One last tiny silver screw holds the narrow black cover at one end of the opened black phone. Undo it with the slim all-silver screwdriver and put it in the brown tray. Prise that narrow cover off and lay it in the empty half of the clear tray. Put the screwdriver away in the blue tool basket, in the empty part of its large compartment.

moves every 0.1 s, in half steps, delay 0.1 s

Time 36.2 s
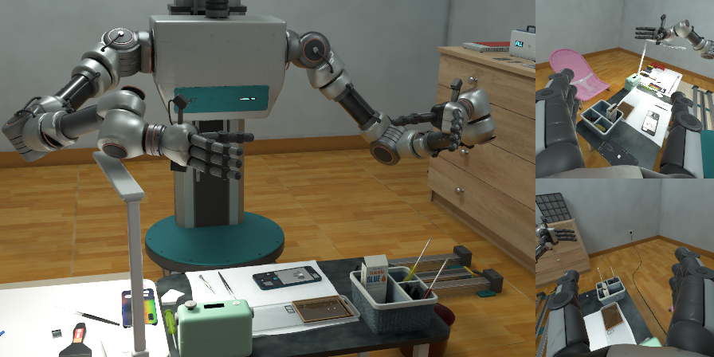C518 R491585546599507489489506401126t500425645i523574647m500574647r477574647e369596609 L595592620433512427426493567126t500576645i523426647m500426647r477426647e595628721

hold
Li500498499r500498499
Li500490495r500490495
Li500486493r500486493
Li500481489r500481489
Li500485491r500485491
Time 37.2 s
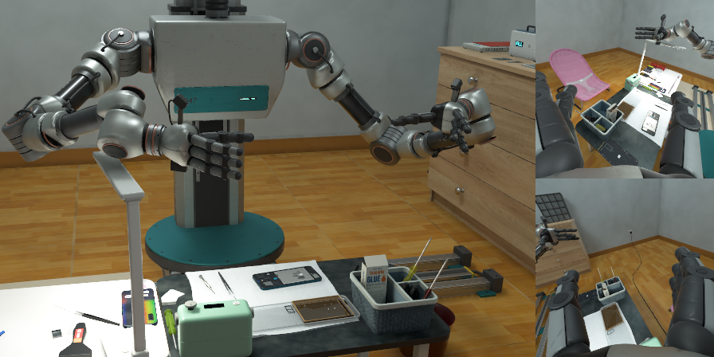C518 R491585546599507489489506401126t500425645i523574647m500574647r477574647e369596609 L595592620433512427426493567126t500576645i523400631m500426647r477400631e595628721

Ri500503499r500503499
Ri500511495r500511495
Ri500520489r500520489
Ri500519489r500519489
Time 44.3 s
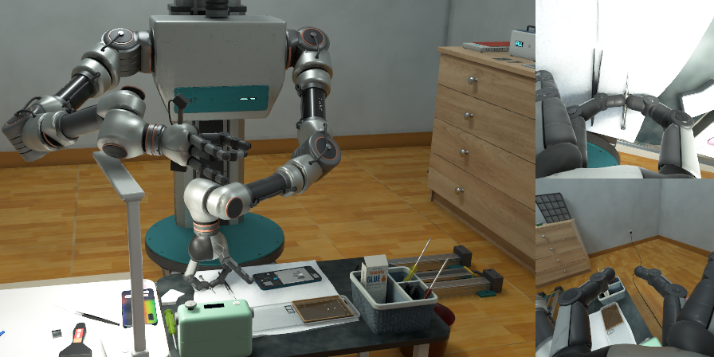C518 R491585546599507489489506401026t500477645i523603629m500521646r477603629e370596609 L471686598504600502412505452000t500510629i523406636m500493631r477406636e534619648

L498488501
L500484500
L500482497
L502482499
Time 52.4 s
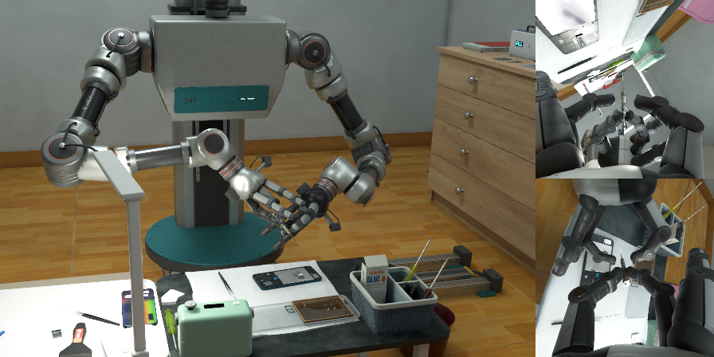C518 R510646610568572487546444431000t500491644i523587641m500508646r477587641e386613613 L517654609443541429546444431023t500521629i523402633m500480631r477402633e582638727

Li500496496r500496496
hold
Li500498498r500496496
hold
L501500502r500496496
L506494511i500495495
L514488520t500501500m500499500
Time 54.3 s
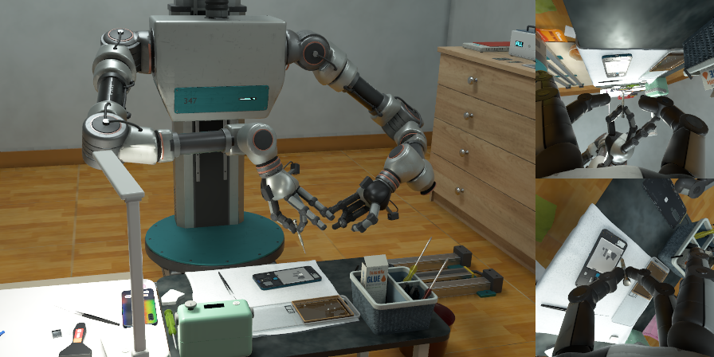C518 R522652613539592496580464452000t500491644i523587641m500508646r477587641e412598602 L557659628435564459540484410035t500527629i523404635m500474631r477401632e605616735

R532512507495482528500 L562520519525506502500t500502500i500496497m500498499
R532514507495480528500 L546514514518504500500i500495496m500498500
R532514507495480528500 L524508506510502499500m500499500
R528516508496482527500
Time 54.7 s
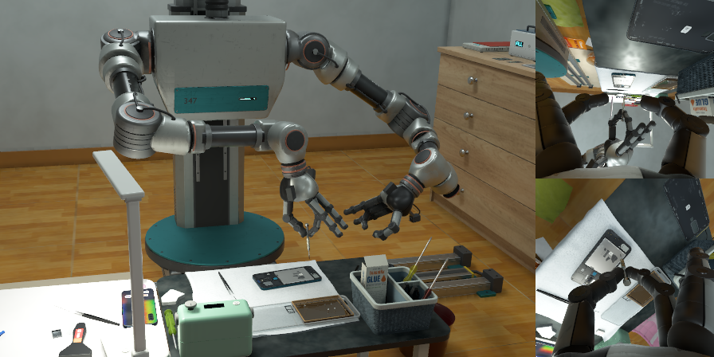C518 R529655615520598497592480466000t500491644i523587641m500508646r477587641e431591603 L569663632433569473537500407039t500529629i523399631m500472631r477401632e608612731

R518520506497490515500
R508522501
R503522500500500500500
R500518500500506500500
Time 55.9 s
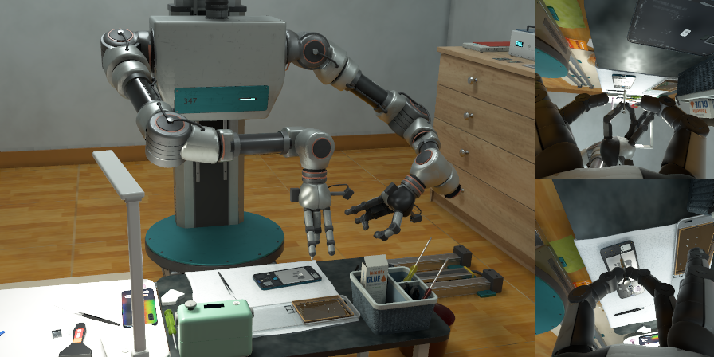C518 R532661616500599490509490401000t500491644i523587641m500508646r477587641e446599613 L569663632433569473537500407039t500529629i523397629m500472631r477401632e608612730

R501500502500602500500e519524526
R501500502497594500500
R501500502498558501500
R502502499500520500500
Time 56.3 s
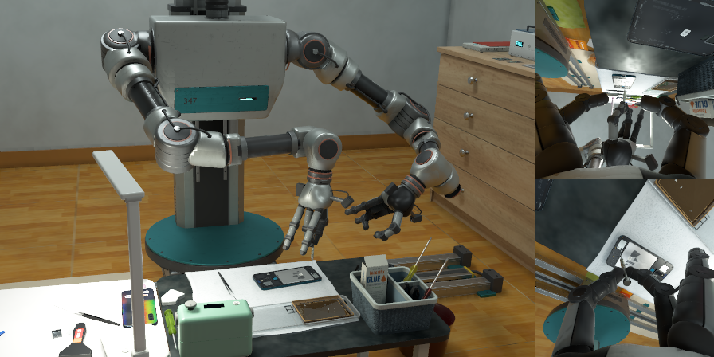C518 R532661616493599492442489419000t500491644i523587641m500508646r477587641e450604619 L569663632433569473537500407039t500529629i523397629m500472631r477401632e608612730

hold
hold
R498504501498510501500
R497508500496522501500
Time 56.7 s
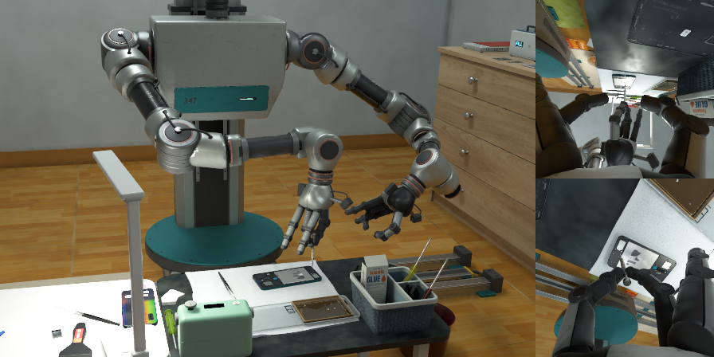C518 R532662616493599492438489422000t500491644i523587641m500508646r477587641e451605620 L569663632433569473537500407039t500529629i523397629m500472631r477401632e608612730

R500510500496526501500
R502510499497524500500
R500506500498514501500
hold
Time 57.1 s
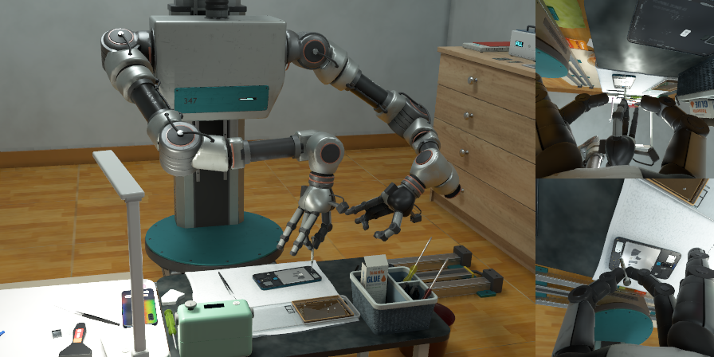C518 R532664616491599491425487435000t500491644i523587641m500508646r477587641e452607622 L569663632433569473537500407039t500529629i523397629m500472631r477401632e608612730

R500500500500500500500
R500500500
Rt500524487m500461471
R500502500
R500506500
R500508500
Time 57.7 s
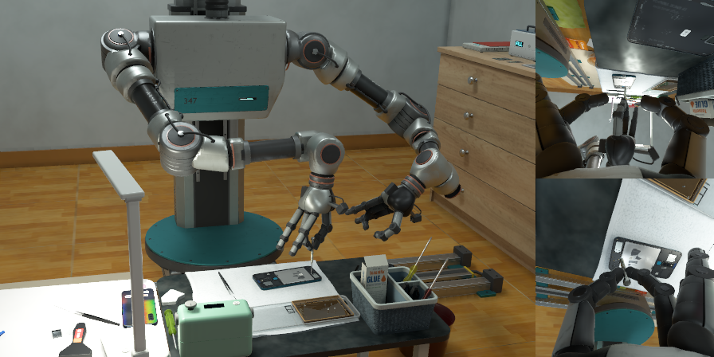C518 R532664616490599491425487436000t500491644i523587641m500507646r477587641e452608622 L569663632433569473537500407039t500529629i523397629m500472631r477401632e608612730

R500506500500492500500
R500504500500456500500e492486484
R500502500500420500500
R497502500500402500500
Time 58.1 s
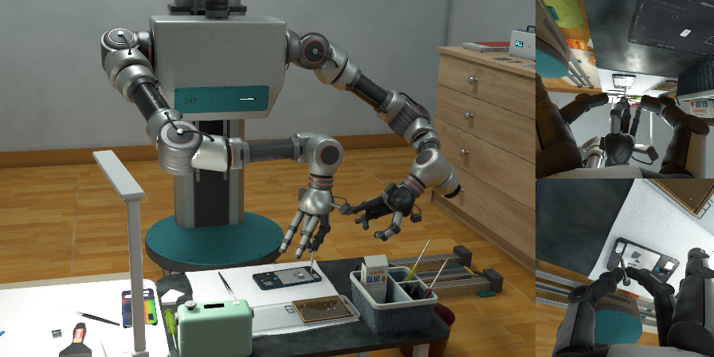C518 R532665616492599489441487420000t500491644i523587641m500507646r477587641e451607621 L569663632433569473537500407039t500529629i523397629m500472631r477401632e608612730

R497502500500398500500e474474469
R499502498500398500500
R499504498502398499500
R497502500503398500500e477472472
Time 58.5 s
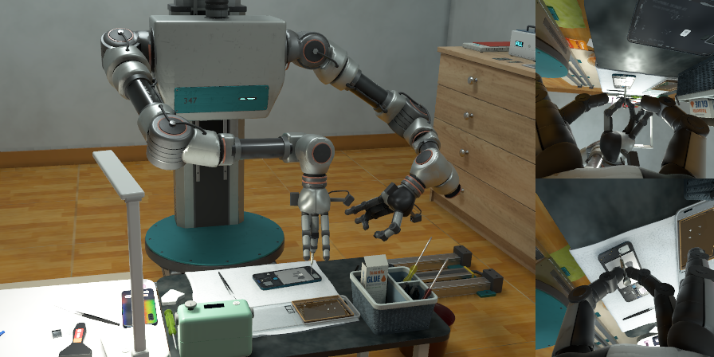C518 R532665616502599486514486402000t500491644i523587641m500507646r477587641e447601615 L569663632433569473537500407039t500529629i523397629m500472631r477401632e608611730

R497502497501398502500
R500502497500398500500
R499502498502398499500e483472480
R499502498502398499500
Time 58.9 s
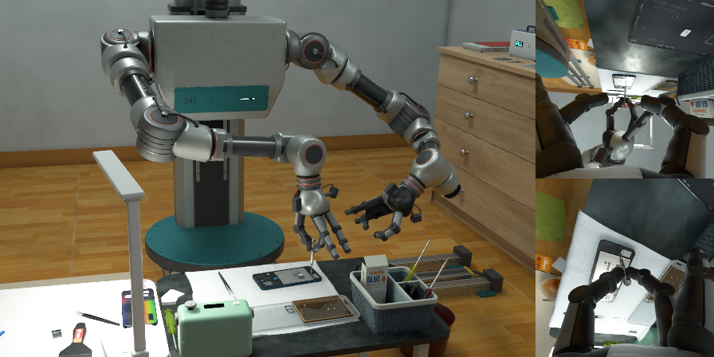C518 R532665616511599492579487440000t500491644i523587641m500507646r477587641e442595610 L569663632433569473537500407039t500529629i523397629m500472631r477401632e608612730

R500502497500398500500
R500502497501398502500
R500502497501398502500e505472493
R502502499502398499500
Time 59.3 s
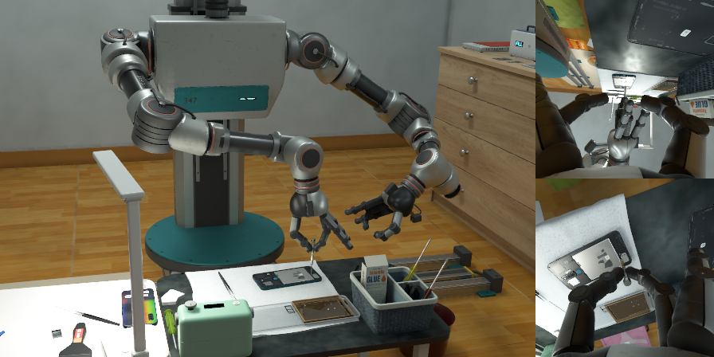C518 R532665616513599502598487513000t500491644i523587641m500507646r477587641e441589607 L569663632433569473537500407039t500529629i523397629m500472631r477401632e608611730

R502502499502398499500
R502502499500400500500
R503502500500398500500
R503502500500398500500e532482510
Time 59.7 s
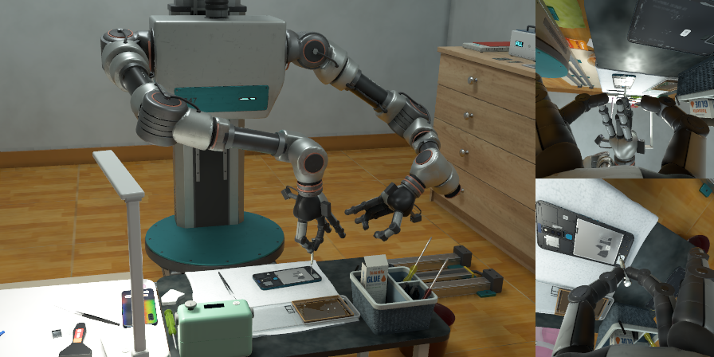C518 R532665615508599511561487578000t500491644i523587641m500507646r477587641e444585607 L569663632433569473537500407039t500529629i523397629m500472631r477401632e608612730

R503502500500398500500
R501502502498398501500
R501502502498398501500
R500502500500398500500
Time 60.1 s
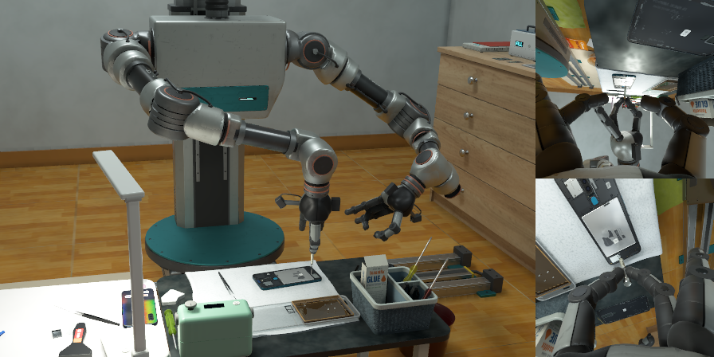C518 R532665616498599513489487599000t500491644i523587641m500507646r477587641e450583609 L569663632433569473537500407039t500529629i523397629m500472631r477401632e608612730

R501502502500398500500e528492515
R501502502498398501500
R501502502498398501500
R500502503500398500500e518490509
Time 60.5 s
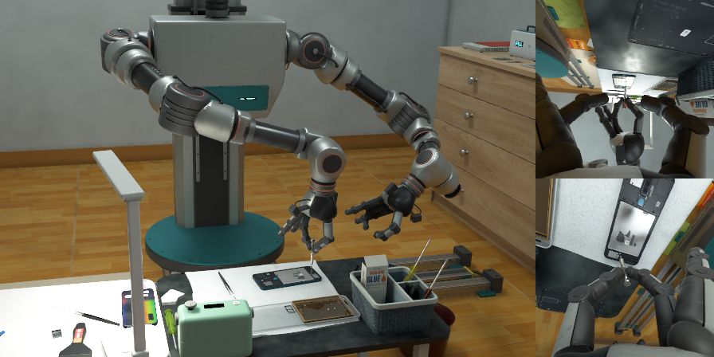C518 R532665616490599508423487562000t500491644i523587641m500507646r477587641e456581612 L569663632433569473537500407039t500529629i523397629m500472631r477401632e608611730

R500502503500406500500
R500498500498442501500
R500494500498480501500
R500492500
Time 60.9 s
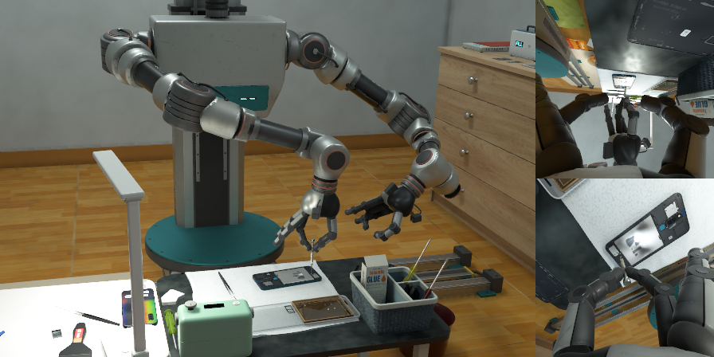C518 R532665616487599501402487513000t500491644i523587641m500507646r477587641e458579614 L569663632433569473537500407039t500529629i523397629m500472631r477401632e608612730

R500492500500508500500
R500494500500544500500
R502498499500582500500e492506496
R502500499500598500500
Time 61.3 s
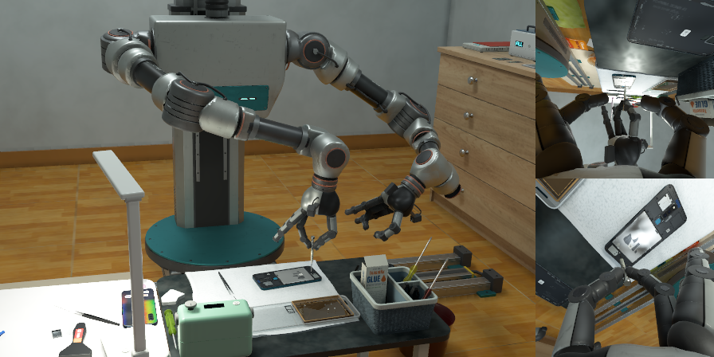C518 R532663616487599504407487534000t500491644i523587641m500507646r477587641e458579613 L569663632433569473537500407039t500529629i523397629m500472631r477401632e608611730

R499500498500602500500e483504488
R499500498500602500500
R499500498500602500500
R499500498500602500500e472504485
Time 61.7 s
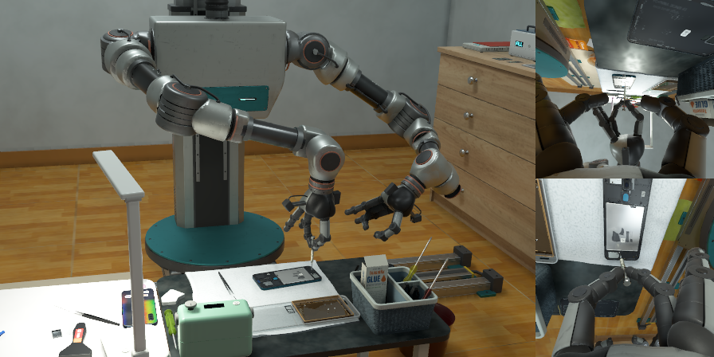C518 R532663616494599511458487590000t500491644i523587641m500507646r477587641e454581611 L569663632433569473537500407039t500529629i523397629m500472631r477401632e608612730

R499500498500600500500
R499500498500602500500
R498500501502602499500
R498500501502602499500e471506487
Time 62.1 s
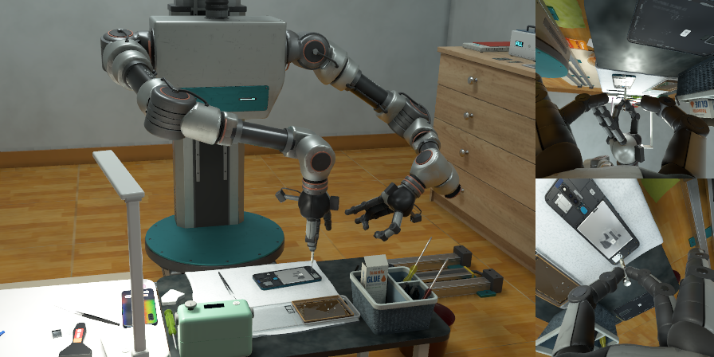C518 R532663615504599512533487594000t500491644i523587641m500507646r477587641e448582608 L569663632433569473537500407039t500529629i523397629m500472631r477401632e608612730

R497500500500602500500
R498500501500602500500
R498502501500602500500m500460470
R498500501500602500500e489514499
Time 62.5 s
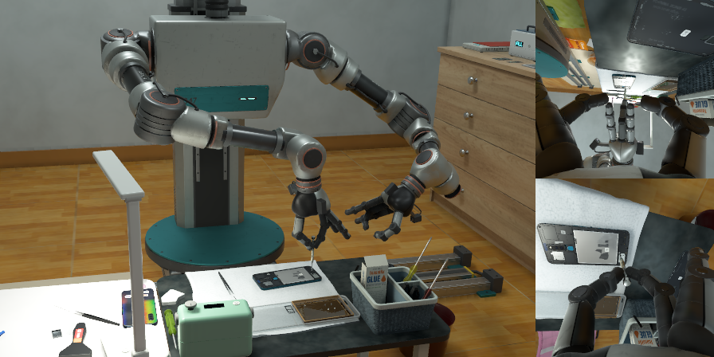C518 R532663615511599506589487544000t500491644i523587641m500507646r477587641e443584606 L569663632433569473537500407039t500529629i523397629m500472631r477401632e608611730

R498500501500602500500
R498500501502602499500
R501500502500602500500e502522509
R501502502500602500500
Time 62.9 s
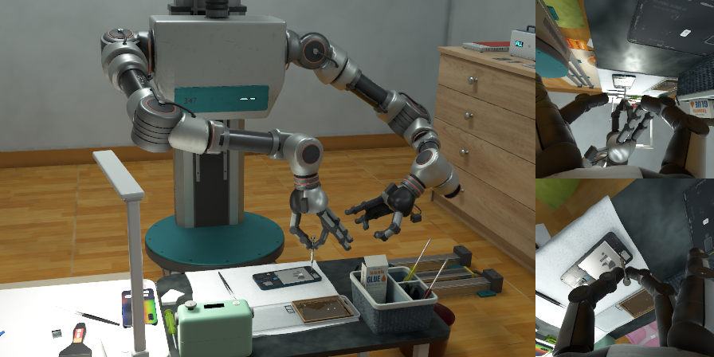C518 R532663615513599497594487468000t500491644i523587641m500507646r477587641e441589606 L569663632433569473537500407039t500529629i523397629m500472631r477401632e608611730

R501500502500602500500
R501500502500602500500e515524518
R500500503498602501500
R501500502498602501500
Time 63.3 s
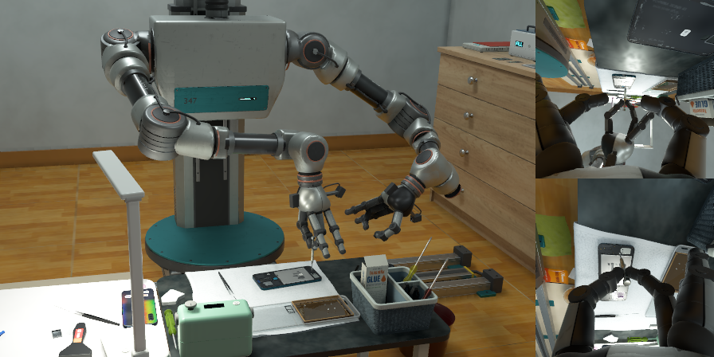C518 R532663616506599489545487411000t500491644i523587641m500507646r477587641e443594610 L569663632433569473537500407039t500529629i523397629m500472631r477401632e608611730

R501502502500600500500e522526523 L500500500
R503500500500600500500
R503500500498602501500
R501502502498602501500e523522528
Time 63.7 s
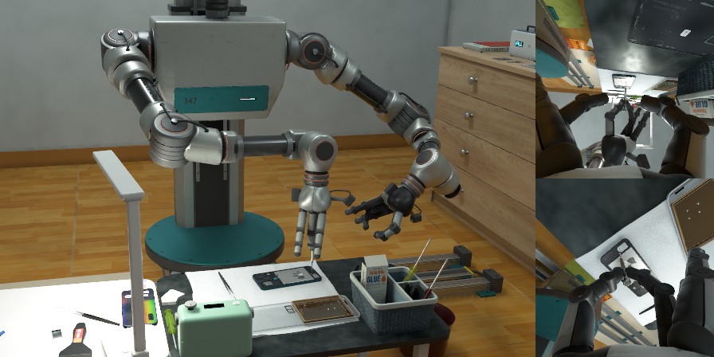C518 R532663616497599488470488405000t500491644i523587641m500507646r477587641e448600615 L569663632433569473537500407039t500529629i523397629m500472631r477401632e608612730

R501500502497594500500
R500500500498558501500
R500500500500520500500
hold
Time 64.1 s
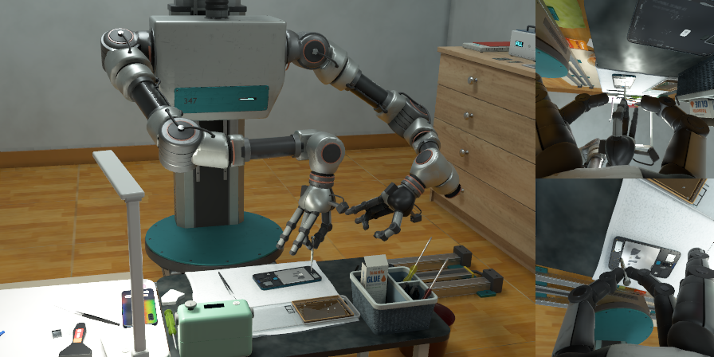C518 R532663616490599491425487436000t500491644i523587641m500507646r477587641e452604620 L569663632433569473537500407039t500529629i523397629m500472631r477401632e608612730

R500500500
hold
R500504500
R500508500
R500508500
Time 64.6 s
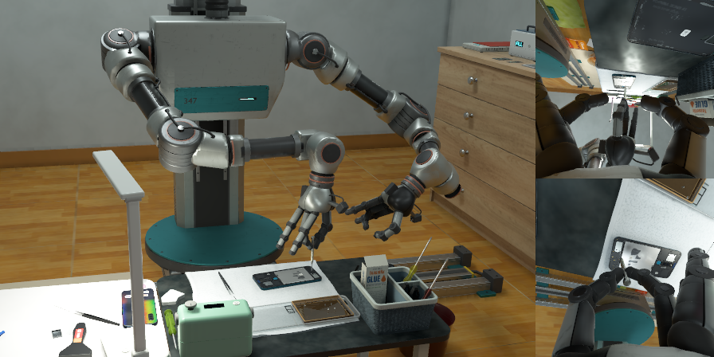C518 R532664616491599491425487436000t500491644i523587641m500507646r477587641e452605620 L569663632433569473537500407039t500529629i523397629m500472631r477401632e608612730

R500508500500492500500
R500504500500456500500
R499502498500418500500e485478476
R499502498500402500500
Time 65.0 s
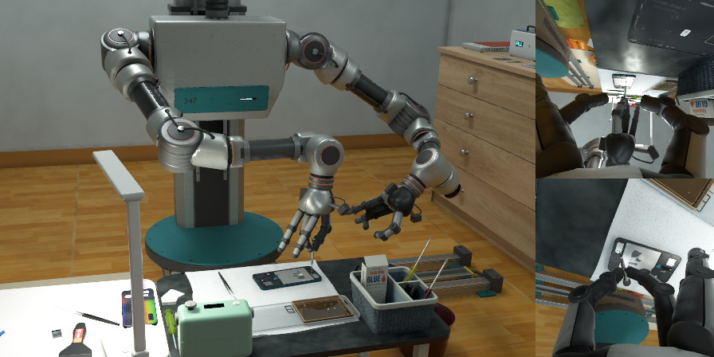C518 R532665616492599490435487425000t500491644i523587641m500507646r477587641e451604620 L569663632433569473537500407039t500529629i523397629m500472631r477401632e608612730

R497502500500400500500
R498502501500398500500e477474472
R499502498500398500500
R499502498503398500500
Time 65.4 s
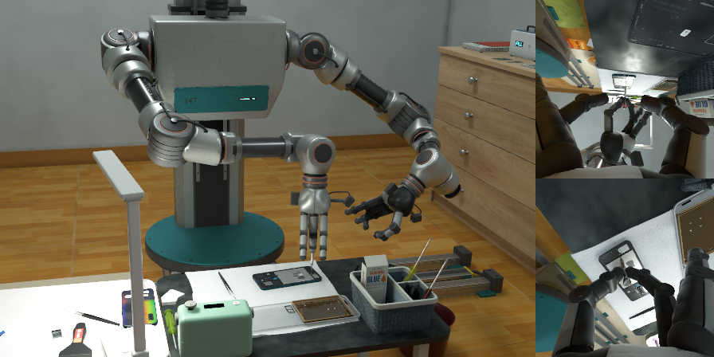C518 R532665616501599486504486401000t500491644i523587641m500507646r477587641e447599613 L569663632433569473537500407039t500529629i523397629m500472631r477401632e608612730

R499502498503398500500e481472477
R499502498500398500500
R499502498500400500500
R502502499502400499500e493470485
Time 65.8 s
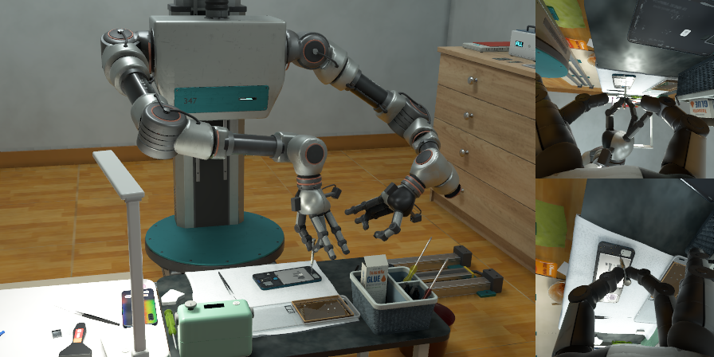C518 R532665616510599491573487433000t500491644i523587641m500507646r477587641e443592609 L569663632433569473537500407039t500529629i523397629m500472631r477401632e608612730

R502502499502398499500
R499502498500398500500
R500502497500398500500
R502502499501398502500
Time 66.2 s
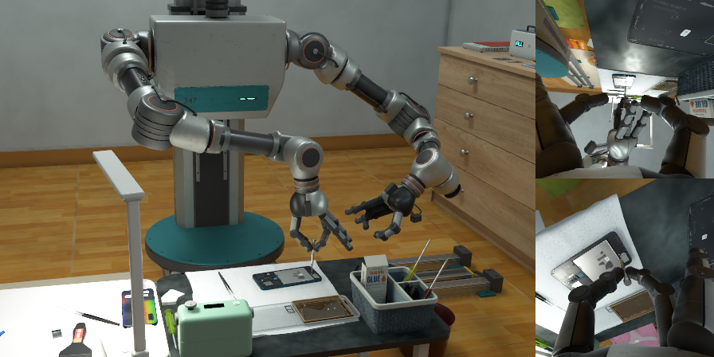C518 R532665616513599501599487503000t500491644i523587641m500507646r477587641e442587606 L569663632433569473537500407039t500529629i523397629m500472631r477401632e608611730

R502502499501398502500
R502502499500398500500
R503502500500398500500e523488509
R501502502500398500500
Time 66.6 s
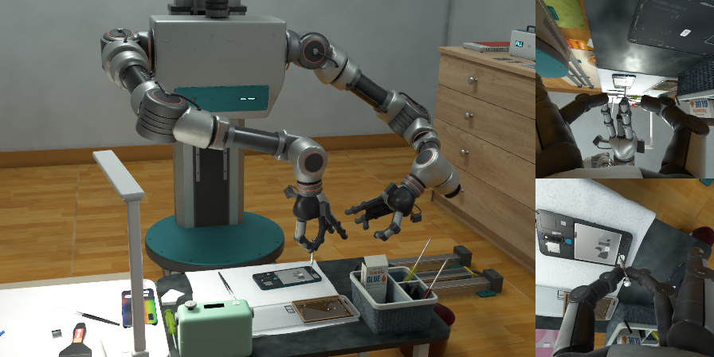C518 R532665615509599510568487572000t500491644i523587641m500507646r477587641e445584606 L569663632433569473537500407039t500529629i523397629m500472631r477401632e608611730

R501502502500398500500
R503502500500400500500e531494516
R501502502498398501500
R501502502498398501500
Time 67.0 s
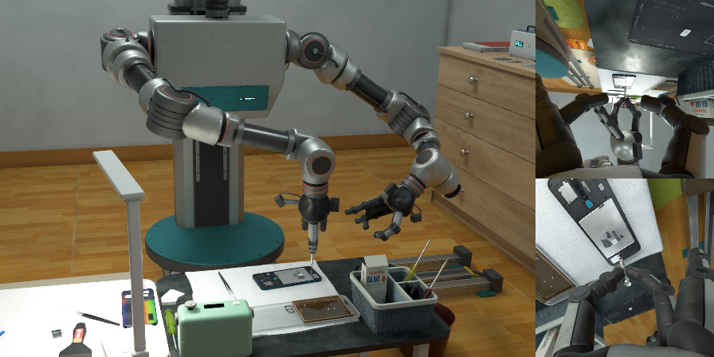C518 R532665616500599513499487599000t500491644i523587641m500507646r477587641e450582609 L569663632433569473537500407039t500529629i523397629m500472631r477401632e608611730

R501502502500398500500e528492515
R501502502500398500500
R500502503498398501500
R500502503498398501500
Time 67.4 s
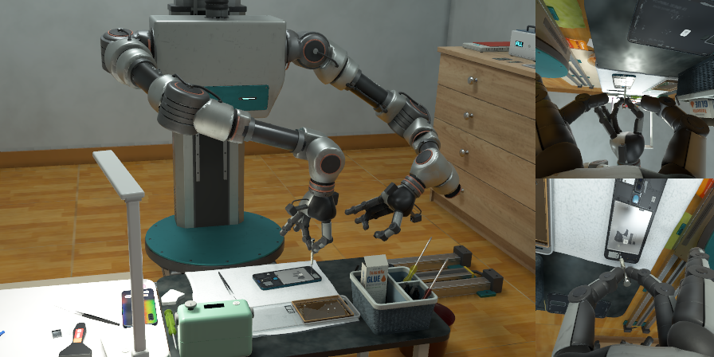C518 R532665616491599509429487569000t500491644i523587641m500507646r477587641e456580612 L569663632433569473537500407039t500529629i523397629m500472631r477401632e608611730

R500500500498406501500e514490507
R500498500500442500500
R501494502500480500500
R500492500
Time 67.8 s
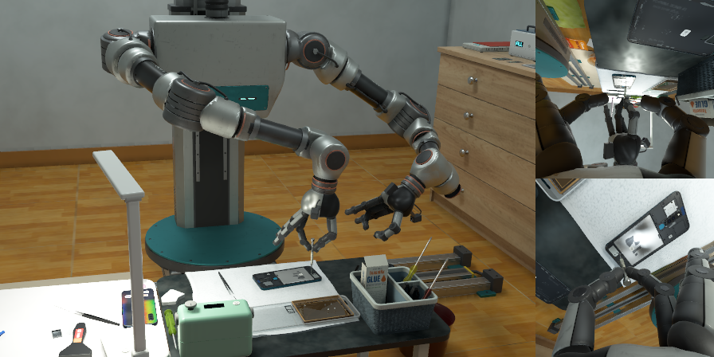C518 R532665616487599502402487514000t500491644i523587641m500507646r477587641e458579613 L569663632433569473537500407039t500529629i523397629m500472631r477401632e608611730

R500492500500506500500
R500494500500544500500
R500498500500582500500e493502495
R500500500500598500500
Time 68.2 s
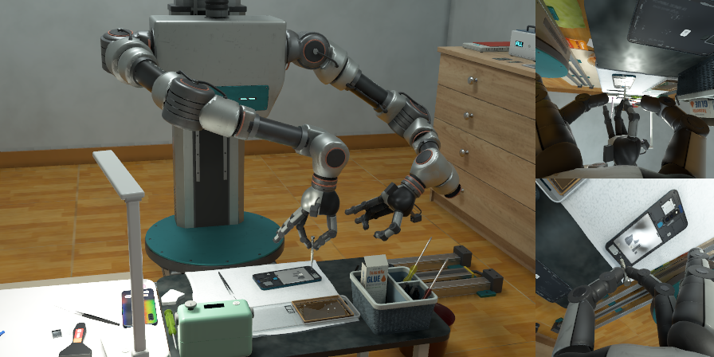C518 R532663616488599503404487526000t500491644i523587641m500507646r477587641e458578613 L569663632433569473537500407039t500529629i523397629m500472631r477401632e608611730

R500500497500602500500
R499500498500602500500e480508488
R500500500500602500500
R499500498500602500500e477504485
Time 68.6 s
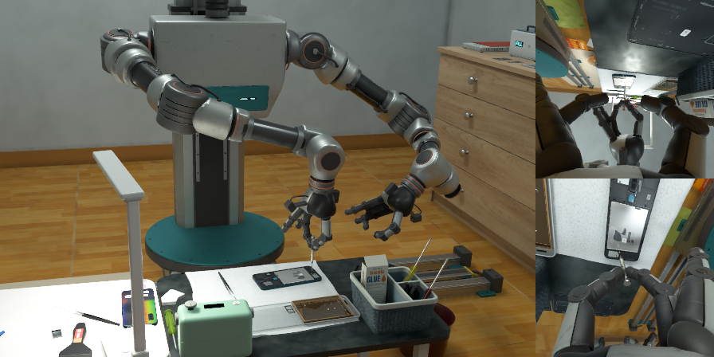C518 R532663616493599511449487585000t500491644i523587641m500507646r477587641e454580611 L569663632433569473537500407039t500529629i523397629m500472631r477401632e608611730

R499500498502602499500
R499500498502602499500e470500483
R500500500501602502500t500523487m500460469
R500500500501602502500
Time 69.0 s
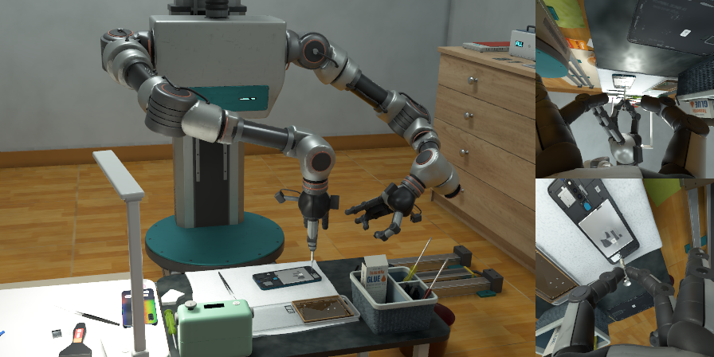C518 R532663616503599513523487596000t500491644i523587641m500507646r477587641e448580607 L569663632433569473537500407039t500529629i523397629m500472631r477401632e608611730

R498500501500602500500
R497500500500602500500
R498500501502602499500e482510494
R498500501502602499500
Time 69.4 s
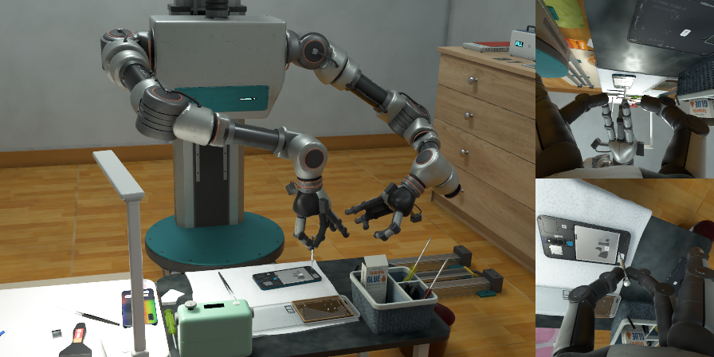C518 R532663615510599507585487552000t500490644i523587641m500507646r477587641e444583606 L569663632433569473537500407039t500529629i523397629m500472631r477401632e608611730

R500500500500602500500
R500502500500602500500
R500502503500602500500e504520507
R498500501500602500500
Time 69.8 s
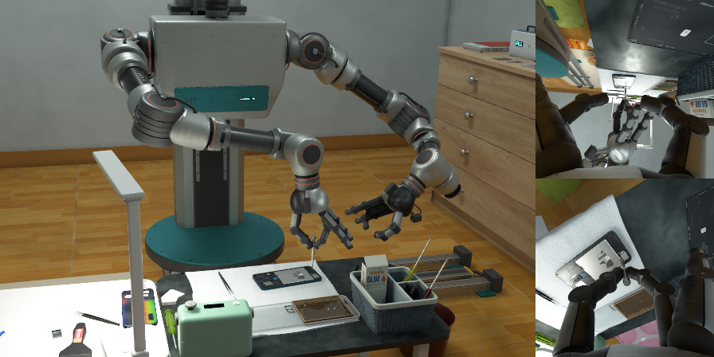C518 R532663615513599498597487478000t500490644i523587641m500507646r477587641e442587606 L569663632433569473537500407039t500529629i523397629m500472631r477401632e608611730

R501500502500600500500
R501500502500602500500e517524517
R500500503498602501500
R500500500498602501500
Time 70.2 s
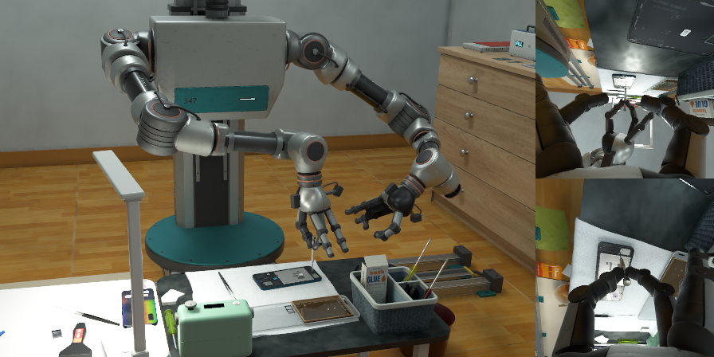C518 R532663616508599490553487416000t500490644i523587641m500507646r477587641e444592609 L569663632433569473537500407039t500529629i523397629m500472631r477401632e608611730

R501502502500602500500e521524522
R501500502500602500500
R501500502500600500500
R500500500498600501500e520522525
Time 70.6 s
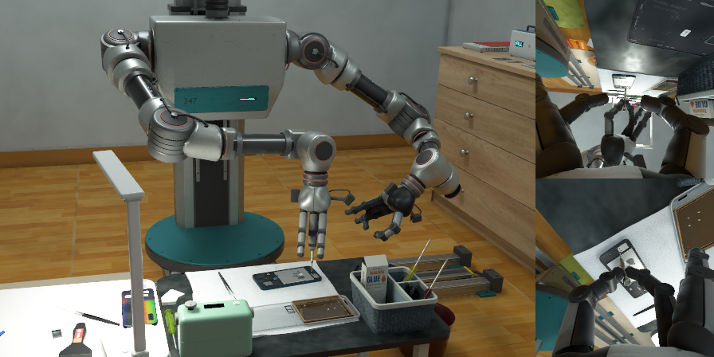C518 R532663616498599488479488403000t500490644i523587641m500507646r477587641e448597614 L569663632433569473537500407039t500529629i523397629m500472631r477401632e608612730

R502500499498594501500
R503500500498560501500
hold
R500500500
